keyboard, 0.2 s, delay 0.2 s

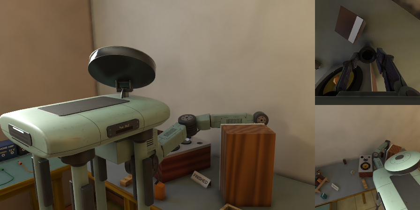R 497 606 1262, -2 100 -7, 95 0 -31, 48. Base. Camera 701, -1 21 98, 100 3 0

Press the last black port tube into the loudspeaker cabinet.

> x10
